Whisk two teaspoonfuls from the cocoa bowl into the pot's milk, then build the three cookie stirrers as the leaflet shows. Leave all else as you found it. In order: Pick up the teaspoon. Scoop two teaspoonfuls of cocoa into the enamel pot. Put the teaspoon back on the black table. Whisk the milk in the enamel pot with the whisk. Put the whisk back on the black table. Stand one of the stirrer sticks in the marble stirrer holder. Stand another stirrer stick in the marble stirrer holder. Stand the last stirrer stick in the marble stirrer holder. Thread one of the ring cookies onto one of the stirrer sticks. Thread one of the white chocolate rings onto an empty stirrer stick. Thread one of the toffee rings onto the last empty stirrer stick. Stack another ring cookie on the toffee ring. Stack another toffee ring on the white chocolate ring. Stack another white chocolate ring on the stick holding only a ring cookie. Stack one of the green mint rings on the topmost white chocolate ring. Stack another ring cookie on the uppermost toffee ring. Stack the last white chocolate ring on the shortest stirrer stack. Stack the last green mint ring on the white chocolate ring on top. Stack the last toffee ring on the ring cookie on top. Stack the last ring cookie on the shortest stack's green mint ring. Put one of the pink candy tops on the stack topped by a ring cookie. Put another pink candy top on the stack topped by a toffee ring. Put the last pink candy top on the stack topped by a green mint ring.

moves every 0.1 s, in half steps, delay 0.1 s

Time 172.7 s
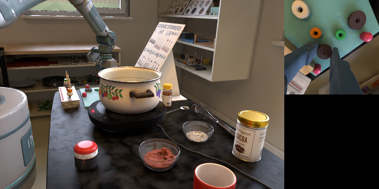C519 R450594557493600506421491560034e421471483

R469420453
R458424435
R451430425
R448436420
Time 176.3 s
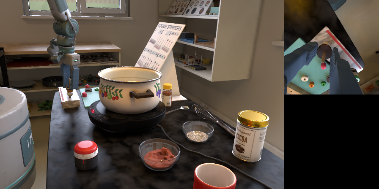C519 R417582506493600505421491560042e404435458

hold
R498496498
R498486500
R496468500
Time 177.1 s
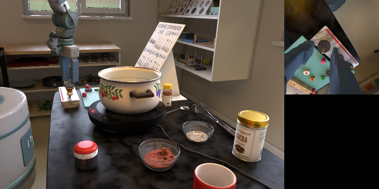C519 R417571507493600506421491560042e401430450

R576494560500492502500
R582530567502492502500
R578552562502494502500
R577560558502494500500
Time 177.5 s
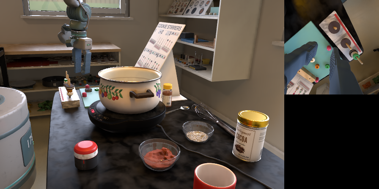C519 R432570519491599506418489556035e410437458

R573562556502494500500
R569560551502494500500
R558552544504494500500
R543538533
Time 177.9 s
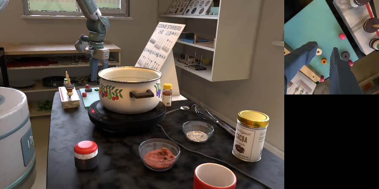C519 R447582530489599505416488553035e421452469

R526522521
hold
R502500500
hold
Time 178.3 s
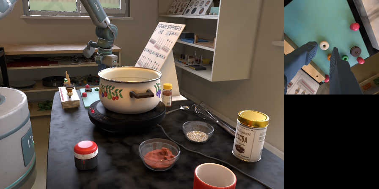C519 R452587534489599506415488552035e423455471

hold
R498516498
R498532498
R498542498500498500500
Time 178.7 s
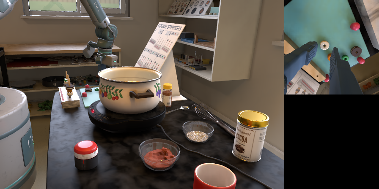C519 R452588534490599507415488552035e424456471

R500538498
R500532498
R498524498
R498512498
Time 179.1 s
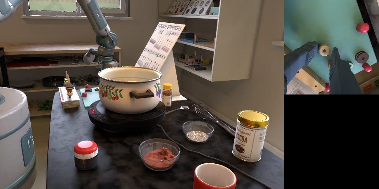C519 R452596534489599506415488551035e425461475

R498502496500500500488
R500498496
R502498496
hold
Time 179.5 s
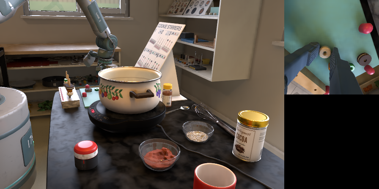C519 R452598534489599506415488551027e426462475

hold
R500496498500500500495
hold
hold
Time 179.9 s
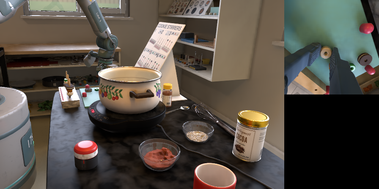C519 R452598534489599506415488551027e426462475

hold
R498482498
R496464496
R488440495
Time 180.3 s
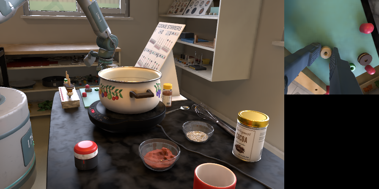C519 R452597534489599506415488551027e426462475

R477426492500496500500
R455418489500492500500
R435418483500488500500
R422422480498486500500
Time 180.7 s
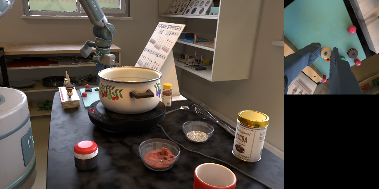C519 R446582532489599506413488548027e418449468

R416426477498484500500
R412434477498484502500
R408440477500484502500
R408454477500484502500
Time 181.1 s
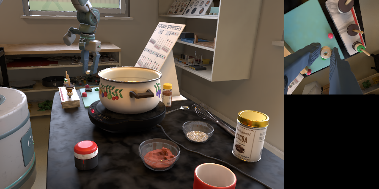C519 R431569529490599505409489539027e409440462

R410468477500484502500
R427484483498486502500
R449496487500490502500
R475500491
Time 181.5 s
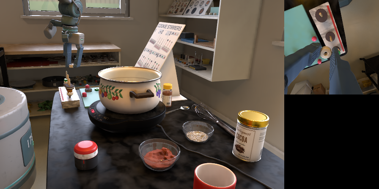C519 R414562525489599504405489529027e400433456

R490498495
hold
hold
R499512490
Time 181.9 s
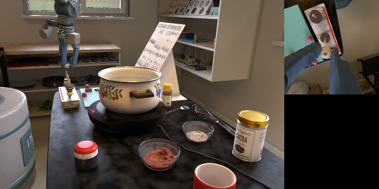C519 R411563524488599504405488527027e398433456

R500526480
R502530478
R502522484
R499518492
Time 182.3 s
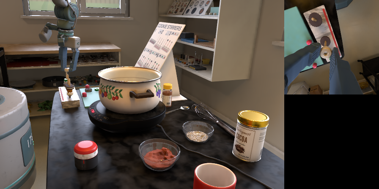C519 R411568521488599504405487528027e400434457

R498518496
R498522498
R498526498
R498536498
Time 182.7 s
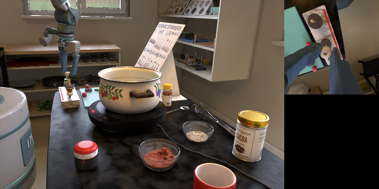C519 R411572521488599503405488527027e400436460

R498544498
R498540498
R498528498
R498512498
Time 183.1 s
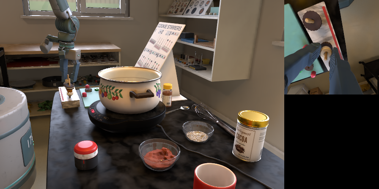C519 R411581521488599503405488527027e402440465

hold
hold
hold
R500500498500500500510
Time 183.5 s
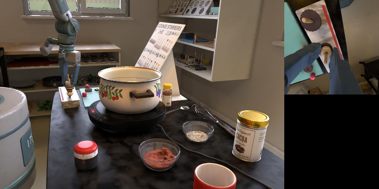C519 R411582521488599504405488527027e402440465

R500500498500500500507
hold
hold
R496488498
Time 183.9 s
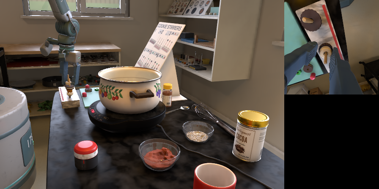C519 R411582521488599504405487527034e402440465

R494470497
R494444499
R498420498
R509416509500508500495
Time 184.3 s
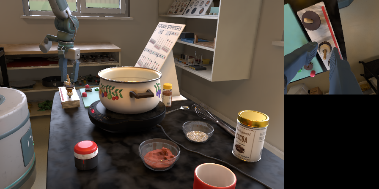C519 R410575521488599504405488527034e400435459

R525432527500522500500
R540464542498532502500
R546492547500536502500
R546516547500538502500
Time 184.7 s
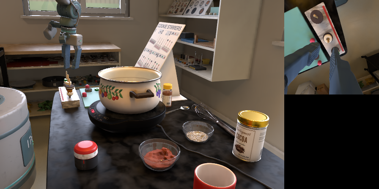C519 R415564526488599505409487539029e401434457

R546530547502538500500
R546540547502538500500
R546546547502538500500
R546550547502536500500
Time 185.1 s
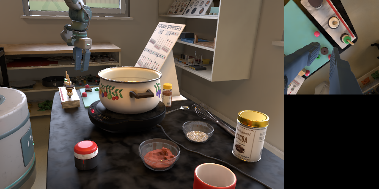C519 R424569536489599508423486562029e406441465

R546552547502536498500
R546550547502536498500
R542546544502536498500
R534538538502530500500
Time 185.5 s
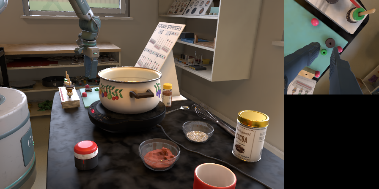C519 R434580546491599510442486580029e412452474

R525528527504522500500
R516516516504514498500
R508504505502506498500
R500498500
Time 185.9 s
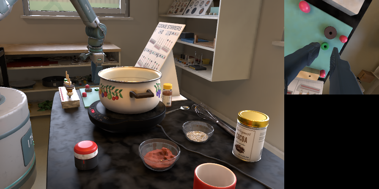C519 R440587552493599513457485589029e416460478

hold
hold
R498512496
R498526496
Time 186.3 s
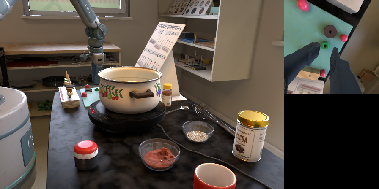C519 R440587553493599513457485589029e416460478

R498530496
R500524498
R500520498
R498520498
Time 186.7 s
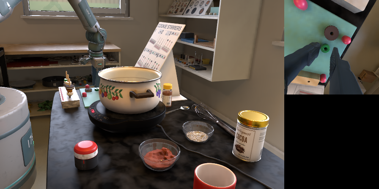C519 R440594552493599513457486589029e417464481

R498520498
R498520498
hold
R500502498502500498491
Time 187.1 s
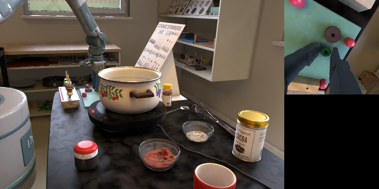C519 R440598552493599513457486589029e417466482

hold
R498498496500500500500
hold
hold
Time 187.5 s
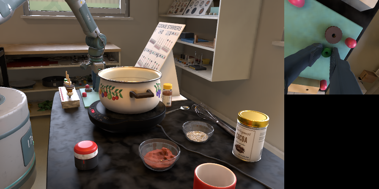C519 R440598552494599513457485589023e417466482

R500496498500500500496
hold
hold
hold
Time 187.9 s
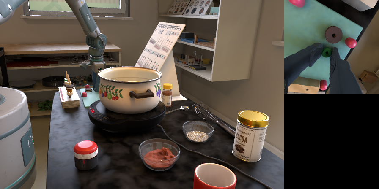C519 R440598552493599513457486589023e417466482

R498480498
R496462496
R489436489500494500500
R480422480500486500500
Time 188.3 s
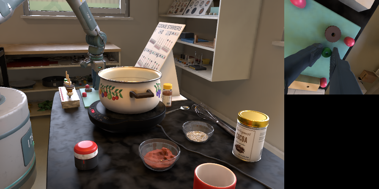C519 R440594552493599513456486589023e416461480

R467416469500474500500
R456420455500466500500
R449430451500462500500
R449436449498462502500
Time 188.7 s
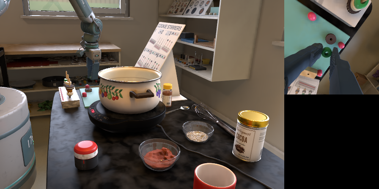C519 R434580546492599513443485581023e412451473

R449444449498462502500
R449448451498460502500
R447456448498460500500
R449464451498462500500
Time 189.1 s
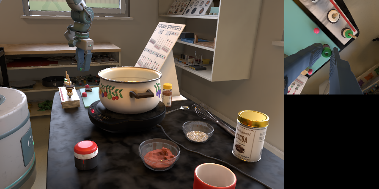C519 R423567535489599509421485559023e404438461

R451476451500464502500
R454484455500466502500
R463492464498472500500
R474498475498482500500
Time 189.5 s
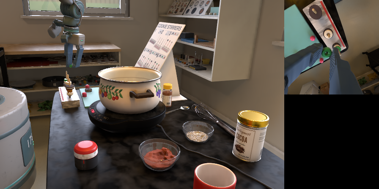C519 R413563526487599506409485538023e400433456

R487500487500490502500
hold
R500496496500500500500
R498498498
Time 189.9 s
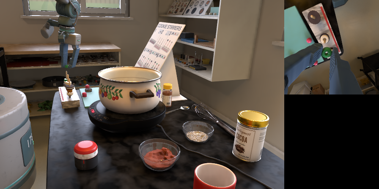C519 R411563524486599505406485532023e399433455

R498498498
hold
hold
R501510490
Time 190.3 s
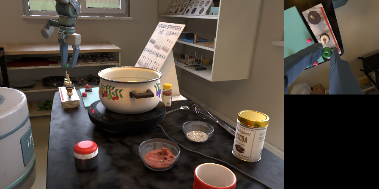C519 R411563524486599505406485532023e399433455

R502522482
R502526480
R501522486
R501518492
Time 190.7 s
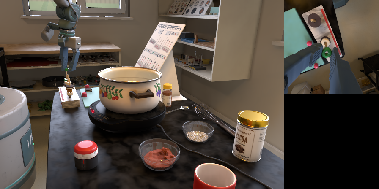C519 R411567522486599505406485532023e400433456

R501516494
R498516496
R498518498
R498524500
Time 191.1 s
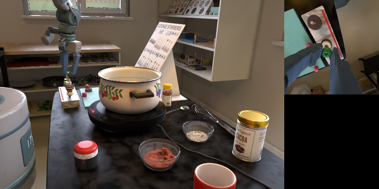C519 R412571521486599505406485532023e401435458

R498530500
R498530498
R498524498
R500512498
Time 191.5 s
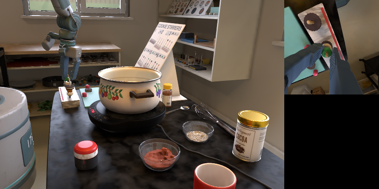C519 R411577521486599504406485532023e402438462

hold
hold
hold
R498498498500500500510
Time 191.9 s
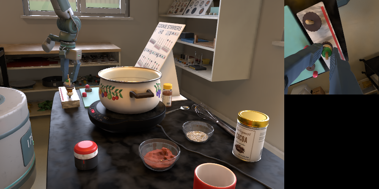C519 R412579521486599505406485532023e402439463

R498498498500500500508
hold
hold
R498488498
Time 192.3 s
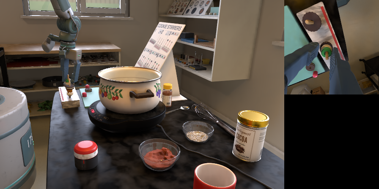C519 R412579521486599505406485532031e402439463

R496470498
R500444502
R511424507500502498500
R538432522498504496497
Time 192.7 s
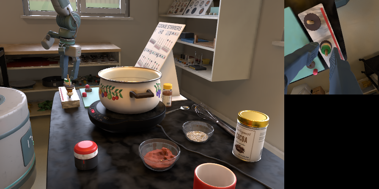C519 R412571521486599505406485532031e401434458

R568462541496508496500
R589502553497510494500
R593530556497512494500
R585548551499512492500
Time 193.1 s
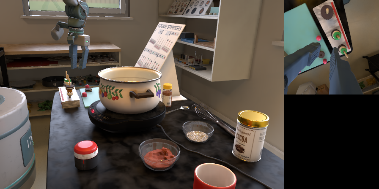C519 R424565529489599504408488537028e405437460

R582558548499510492500
R578564546499508492500
R572566543499508494500
R559558536501508494500
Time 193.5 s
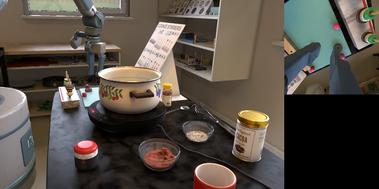C519 R443578540494600502411494544028e416454474

R542544524501506494500
R525526513
hold
hold
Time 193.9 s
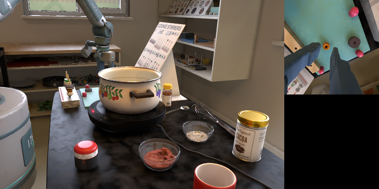C519 R451587545496600501412496548028e420461478

R498498498
hold
hold
R498514500
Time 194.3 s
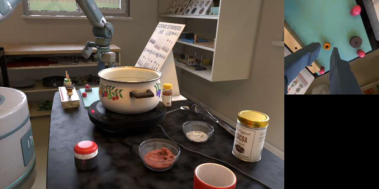C519 R451587545497600502412496547028e420461478

R496532498
R496542498
R498538498
R498532498
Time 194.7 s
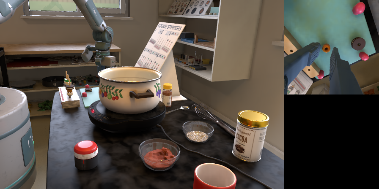C519 R450593545497600501412496547028e421465480

R500524498
R498512498500502500500
R498502498500502500489
R500496498
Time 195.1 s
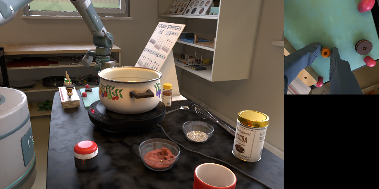C519 R450598545497600501412496548028e422468481

R502496496
hold
hold
hold
